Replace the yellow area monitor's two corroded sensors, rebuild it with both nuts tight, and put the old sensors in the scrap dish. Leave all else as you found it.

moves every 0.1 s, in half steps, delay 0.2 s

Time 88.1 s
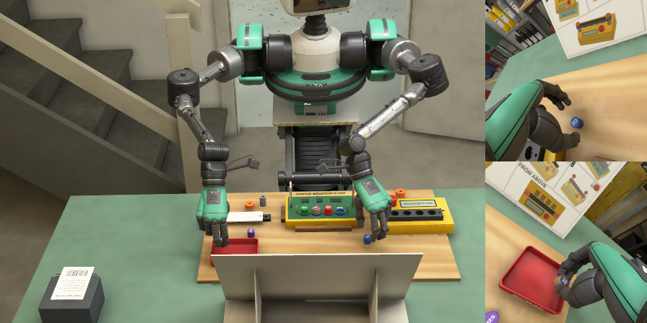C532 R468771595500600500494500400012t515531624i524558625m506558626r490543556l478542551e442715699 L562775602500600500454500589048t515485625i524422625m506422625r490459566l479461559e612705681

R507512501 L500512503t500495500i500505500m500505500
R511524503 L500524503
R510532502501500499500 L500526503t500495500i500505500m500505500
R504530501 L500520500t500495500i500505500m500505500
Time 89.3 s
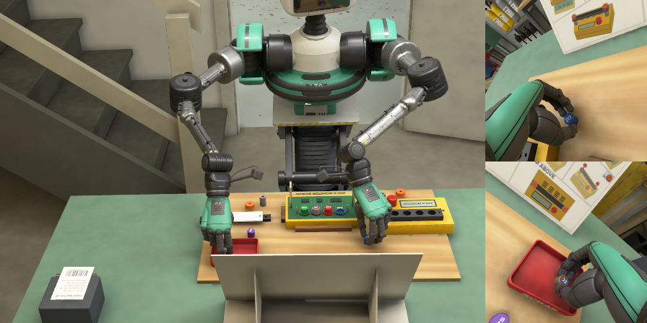C532 R470780595500600500494500400012t515531624i524558625m506558626r490543556l478542551e443718698 L562780602500600500454500589017t515470625i524438626m506438626r490459566l479461559e612708680

Lt500496499i500502499m500502499
Lt501490496i499504498m499504497r500500499l500500499
Lt502484494i498506497m499506496r500500497l500500497
Lt502483494i498508497m500508496
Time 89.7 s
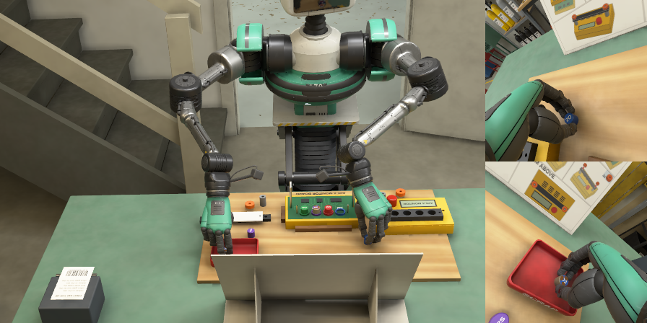C532 R470780595500600500494500400012t515531624i524558625m506558626r490543556l478542551e443718698 L562780602500600500454500589014t515468625i524440625m506440626r490459565l479461559e612708680

Lr500500497l501500497
Lt501485495r500500497
L500492500l501499498
L499480504500502500500r500500497l500500498
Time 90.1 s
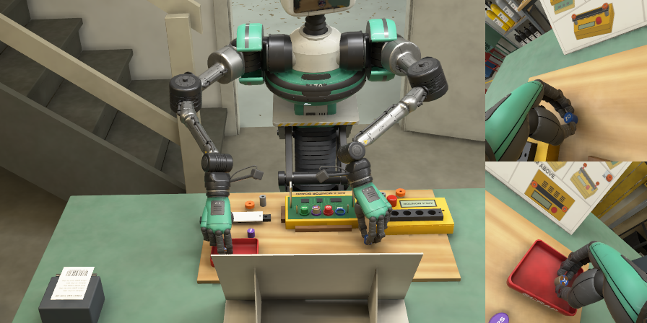C532 R470780595500600500494500400012t515531624i524558625m506558626r490543556l478542551e443718698 L562780602500600500454500589012t515467624i523440625m507440625r490459561l479461555e612708680

L488456520500518500500
L474436542500538500500r500499497l500500498
L455430569500566500500e563456528
L442442590501586499500e568464532
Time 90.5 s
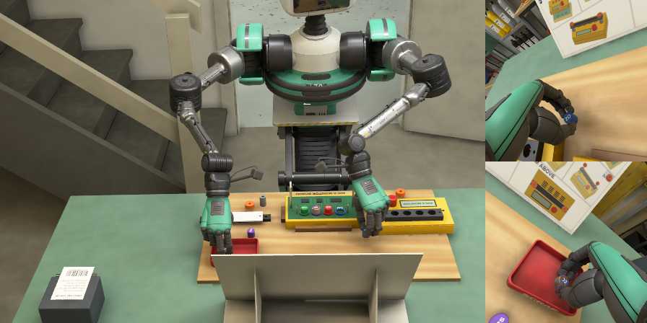C532 R470780595500600500494501400012t515531624i524558625m506558625r490543556l478542551e443718698 L559772607500600500467500594012t515467624i523440625m507440625r490459558l479460553e617704682

L445468590501586499500r499499498l500499499e559480529
L455494572501570501500e542496520
L474518539501540501500
L490528513
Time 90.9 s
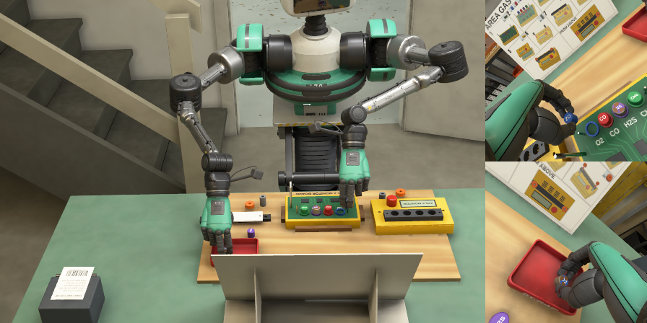C532 R470780595500600500494500400012t515531624i524558625m506558626r490543556l478542551e443719698 L548765624500600500524500597012t515467624i523440625m507440625r490458556l479459551e628699688

L499526501
L500516500
L501508501
hold
